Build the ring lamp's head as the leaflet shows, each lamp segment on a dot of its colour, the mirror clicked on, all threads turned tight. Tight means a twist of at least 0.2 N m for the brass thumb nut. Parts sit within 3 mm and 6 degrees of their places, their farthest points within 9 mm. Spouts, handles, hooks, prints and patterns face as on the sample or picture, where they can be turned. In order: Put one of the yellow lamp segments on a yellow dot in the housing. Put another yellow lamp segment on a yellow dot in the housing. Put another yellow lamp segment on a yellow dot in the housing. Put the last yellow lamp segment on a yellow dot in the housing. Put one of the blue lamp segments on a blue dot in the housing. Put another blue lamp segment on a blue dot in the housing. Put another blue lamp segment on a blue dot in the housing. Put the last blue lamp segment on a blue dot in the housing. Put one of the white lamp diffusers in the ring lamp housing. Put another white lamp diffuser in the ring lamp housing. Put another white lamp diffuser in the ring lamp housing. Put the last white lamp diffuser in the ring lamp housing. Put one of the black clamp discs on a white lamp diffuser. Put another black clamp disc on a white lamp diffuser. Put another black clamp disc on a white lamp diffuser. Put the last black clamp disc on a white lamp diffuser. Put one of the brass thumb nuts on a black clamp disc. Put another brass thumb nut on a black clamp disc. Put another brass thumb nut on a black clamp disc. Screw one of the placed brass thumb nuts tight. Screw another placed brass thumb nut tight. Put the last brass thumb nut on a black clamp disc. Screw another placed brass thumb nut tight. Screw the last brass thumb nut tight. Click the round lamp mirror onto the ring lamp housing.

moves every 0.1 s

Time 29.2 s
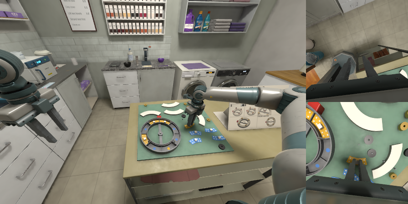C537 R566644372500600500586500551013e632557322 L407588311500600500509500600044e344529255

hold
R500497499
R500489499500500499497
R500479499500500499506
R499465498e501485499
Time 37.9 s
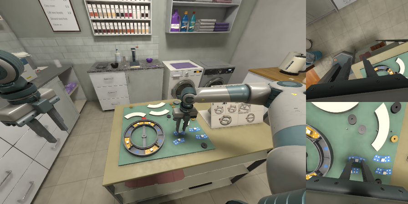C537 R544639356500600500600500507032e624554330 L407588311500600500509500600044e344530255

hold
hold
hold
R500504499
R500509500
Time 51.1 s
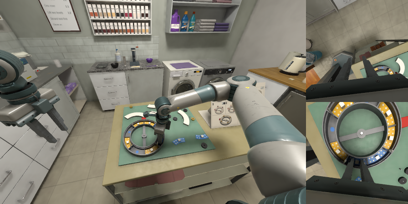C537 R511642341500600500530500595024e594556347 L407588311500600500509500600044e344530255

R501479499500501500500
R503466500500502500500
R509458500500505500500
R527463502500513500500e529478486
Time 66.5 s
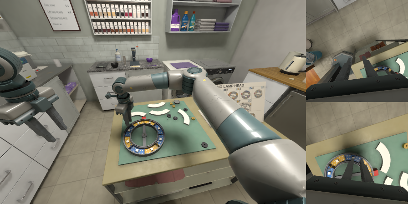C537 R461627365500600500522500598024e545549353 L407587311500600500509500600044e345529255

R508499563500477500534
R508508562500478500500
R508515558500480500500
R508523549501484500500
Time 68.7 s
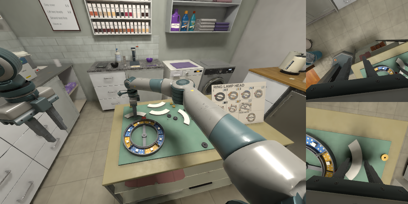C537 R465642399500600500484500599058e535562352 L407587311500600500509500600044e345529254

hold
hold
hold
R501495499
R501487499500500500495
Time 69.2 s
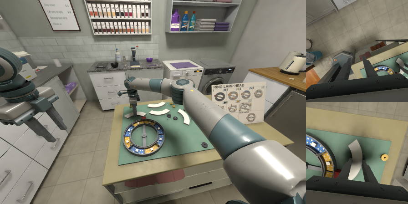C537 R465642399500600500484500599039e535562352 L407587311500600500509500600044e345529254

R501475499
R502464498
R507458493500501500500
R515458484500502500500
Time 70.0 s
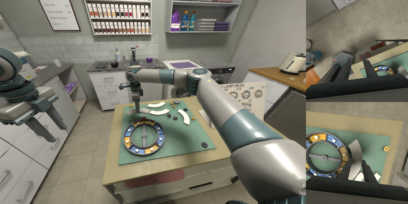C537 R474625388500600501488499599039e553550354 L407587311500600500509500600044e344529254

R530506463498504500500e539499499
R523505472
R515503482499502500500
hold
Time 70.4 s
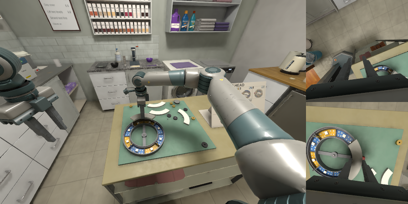C537 R482626377500600500491500600039e564549353 L407586311500600500509500600044e344529254

hold
hold
hold
R501503499500500500490
R501507499
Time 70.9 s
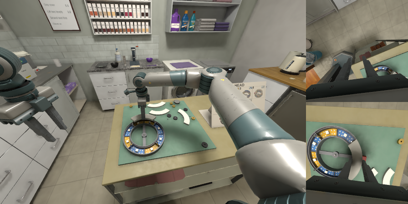C537 R483627377500600500492500600039e565549353 L407586311500600500509500600044e345529254

R501511499502500500500
R501514499505500501500
R501516499507500501500
R501516499507500501500
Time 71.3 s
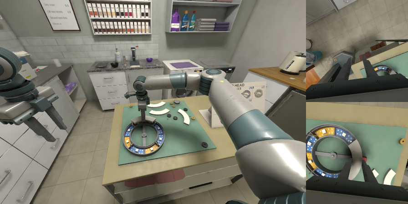C537 R483632376500600504492496600039e565552353 L407586311500600500509500600044e345529254

R501512499
R501508498
R502504496
R502501494499500500500
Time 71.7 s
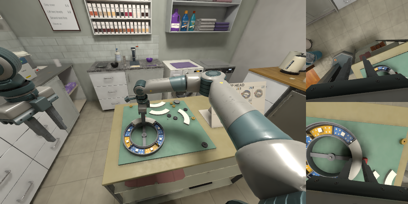C537 R483635376499600508492492599039e566553353 L407586311500600500509500600044e345529254

R502503495495500500500
R501505497492500499500
R501510498492500499500
R501514499
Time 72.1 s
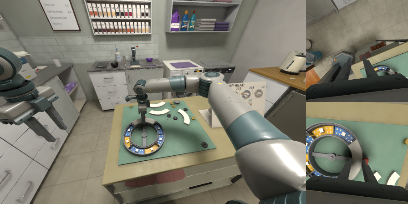C537 R483637376500600502492498600039e565555354 L407586311500600500509500600044e345529254

R501512499
hold
R501505499
R501501499
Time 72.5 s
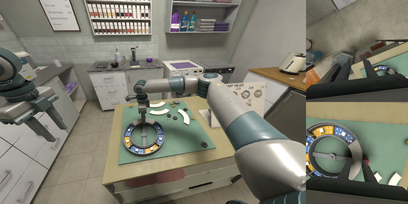C537 R483637377500600500492500600039e564556354 L407586311500600500509500600044e344529255

R501500499
hold
hold
R501499499500500500511
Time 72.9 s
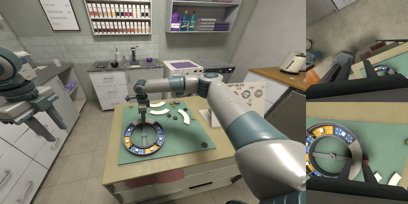C537 R483637376500600500492500600039e564555354 L407586311500600500509500600044e344529255

R501497499
R501489499
R502478500
R510468506500499500500
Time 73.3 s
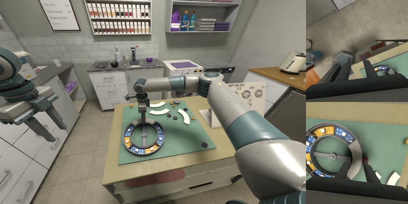C537 R483634376500600500492500600050e565554354 L407586311500600500509500600044e345529254

R520465515500498500500
R535476527500497500500
R547490537500496500500
R552505542500496500500
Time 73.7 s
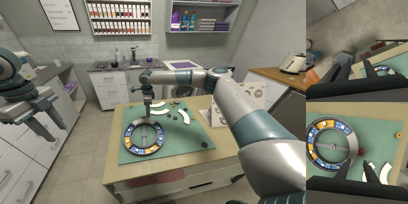C537 R493626384500600500489500599050e572550353 L407586311500600500509500600044e345529255

R551514541500496500508e525508496
R545523536500497500500
R538527530
R528526521500498500500
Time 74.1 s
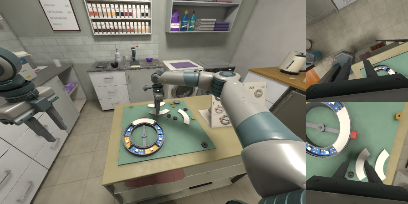C537 R508633397500600499485501599058e580554351 L407587311500600500509500600044e344529254

R520520515
R511511508501499500500
R505505503
hold
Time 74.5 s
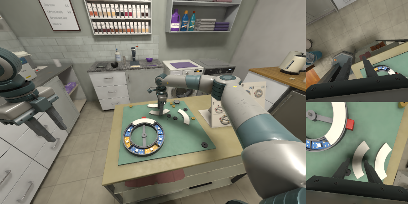C537 R514638401500600500483500599058e582557351 L407587311500600500509500600044e344529254

hold
hold
hold
R500504499
R500508499
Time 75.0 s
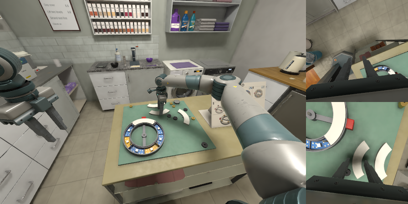C537 R514638401500600500483500599058e582557351 L407587311500600500509500600044e344529254

R500511499
R501509499
R501506499
hold
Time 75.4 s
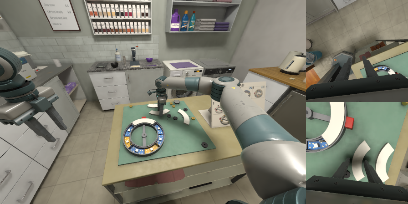C537 R514642401500600500483500599058e581559351 L407587311500600500509500600044e344529254

hold
R500499499500500500477
hold
hold
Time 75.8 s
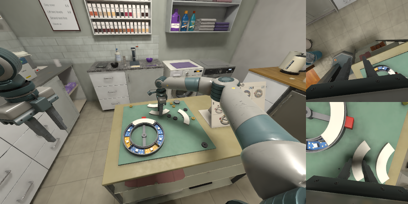C537 R514642401500600500483500599039e581559351 L407587311500600500509500600044e344529254

hold
R501498499
R501490499
R501480499
R500466498
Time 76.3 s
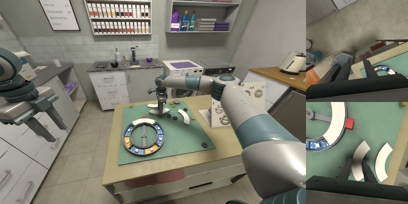C537 R514639401500600500483500599039e581558351 L407587311500600500509500600044e344529254

R499457495
R495455482
R490463466500501500500
R485477450500502500500
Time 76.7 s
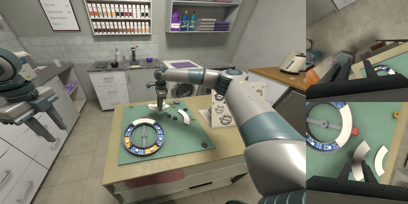C537 R511625394500600501484499599039e584551350 L407587311500600500509500600044e344529254

R482490440
R480499434499502500500e502495499
R479503432499502500500e499496500
R479503431499502500500
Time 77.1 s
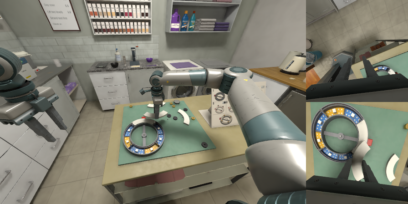C537 R504624373500600501486499599039e586548349 L407587311500600500509500600044e344529254

R478503431499502500500
R478503431499502500500
R478504431499502500500
R479504431499502500500e476501506
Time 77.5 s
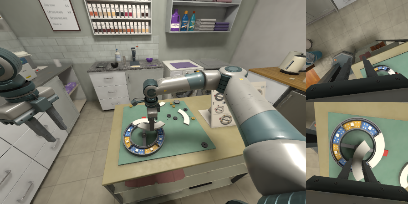C537 R496625349501600501489499599039e581547351 L407587311500600500509500600044e344529255

R479504432499502501500e472500506
R480503436499502501500e469500506
R483502443499502500500e467500505
R487501455e472501504
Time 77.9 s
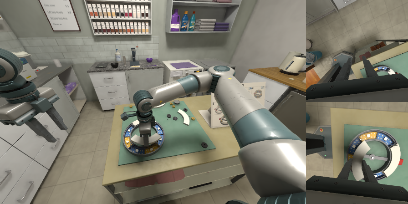C537 R490627328500600501491499600039e571547353 L407587311500600500509500600044e344529255

R491501468499501500500e478501502
R495500482
hold
hold
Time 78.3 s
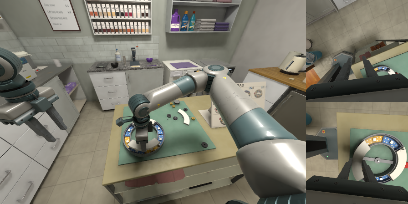C537 R488627322500600500492500600039e565547353 L407587311500600500509500600044e345529255

hold
hold
R501503500500500500490
R501507500
R501511499498500500500
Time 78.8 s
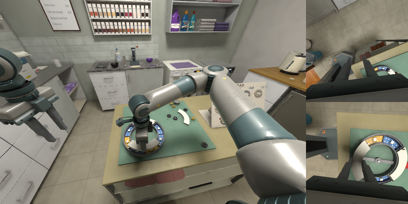C537 R488628322500600500492500600039e565548353 L407587311500600500509500600044e344529255

R501514499495500500500
R502516499494501500500
R502516499493501500500
R502512500
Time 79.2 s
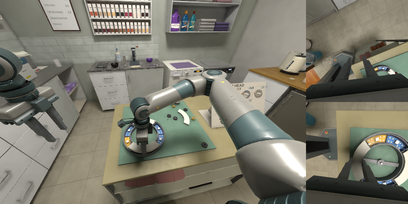C537 R488634322501600493493507600039e567553354 L407587311500600500509500600044e344529255

R501508501
R500504502
R500502504502500500500
R500502503505499501500
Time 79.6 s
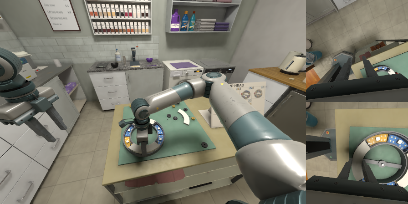C537 R488636323501600492492508599039e567555354 L407587311500600500509500600044e344529255

R501505502509500501500
R501510501
R501514500505500500500
R501513500
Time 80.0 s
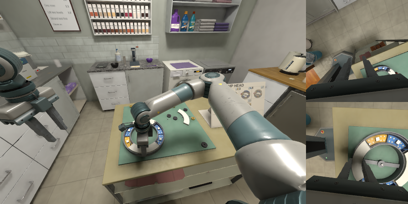C537 R487638323499600500492500600039e565555354 L407587312500600500509500600044e344529255

R502509500
R502505500
R502501500
R502500500
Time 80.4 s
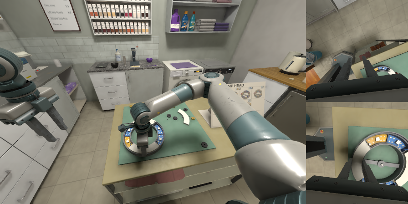C537 R487637323500600500492500600039e565555354 L407587312500600500509500600044e344529255

hold
hold
hold
hold
R501499500500500500511
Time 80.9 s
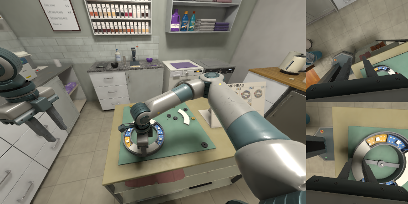C537 R488637323500600500492500600039e565555354 L407587311500600500509500600044e344529255

R501497500
R501488500e498489499
R502478501
R504468510
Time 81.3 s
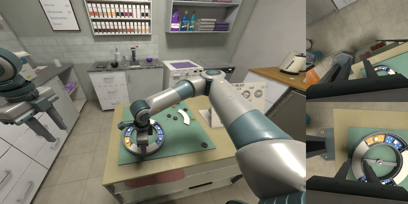C537 R488633323500600500492500600050e565552354 L407587311500600500509500600044e344529255

R506465523500499500500
R510473542500497500500
R513486557500496500500
R515496567500496500500
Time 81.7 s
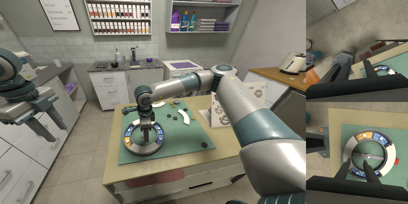C537 R491625338500600500489500599050e573547352 L407587311500600500509500600044e344529255

R516501572500496500508e520505497
R517502572501496500500e516502497
R517501572501496500500e511503498
R516501572501496500500
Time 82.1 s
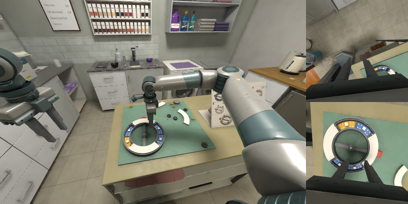C537 R496626363500600499484501599058e579548351 L407587311500600500509500600044e344529255

R516501573501496500500
R516502573501495500500
R516502572502495500500
R516502572502496500500
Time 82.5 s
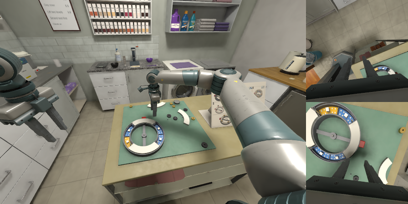C537 R501626388500600499479501598058e578550351 L407587311500600500509500600044e344529254

R515502572502496500500
R514506569501496500500
R514512564501496500500
R512521555
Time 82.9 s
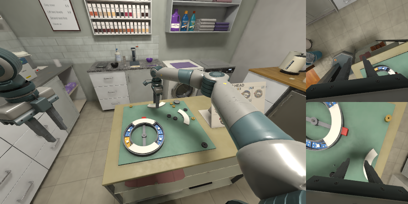C537 R506629412499600498474502597058e569554353 L407587311500600500509500600044e344529254

R510526547502498500500
R507526534502498499500
R505521524
R502513512
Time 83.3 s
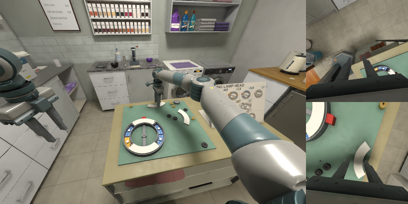C537 R509637424500600499473501596058e557560354 L407587311500600500509500600044e344529254

hold
hold
R501500499
hold
hold
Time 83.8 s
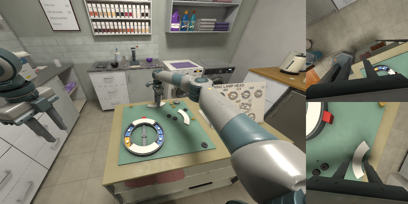C537 R509638425500600500472500596058e556561354 L407587311500600500509500600044e344529254

R501504499
R501508499
R501510499
R501509499
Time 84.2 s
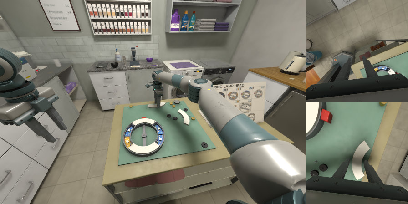C537 R509641425500600500472500596058e555563354 L407587311500600500509500600044e344529254

hold
R501502498500500501477
hold
hold
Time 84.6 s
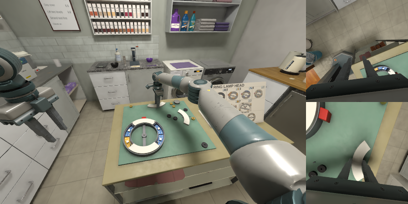C537 R509642425500600500472500596039e555564354 L407587311500600500509500600044e344529254

R501500499500500500500
R501498499
R501490499
R501480498
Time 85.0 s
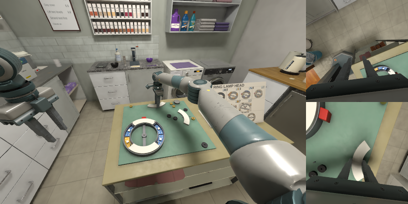C537 R509642425500600500472500596039e555563354 L407587311500600500509500600044e344529254

R500465497
R498456494500503500500
R491456483500510500500
R482463469500519500500
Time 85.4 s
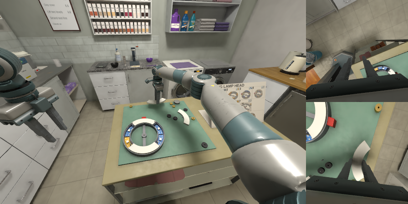C537 R508629423500600500476500597039e558556354 L407587311500600500509500600044e344529254

R473477455500528500500e515481499
R468490447500533500500
R465498443499536501500
R464502442499537501500
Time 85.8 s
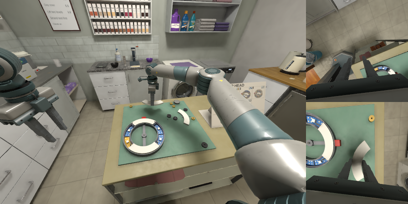C537 R497624407501600501512499599039e564550353 L407587311500600500509500600044e344529254

R464503442499537501500
R463503441499537500500
R464503441499537500500
R464502441499538500500
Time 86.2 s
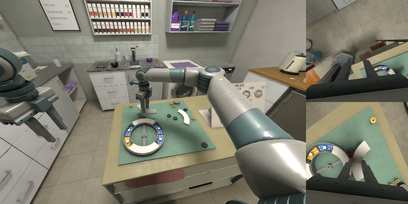C537 R484625388500600500553499585039e562548353 L407587311500600500509500600044e344529254

R465503442500538500500
R464502442500538501500
R464502443500537501500e473493499
R465502443499537501500e469493498
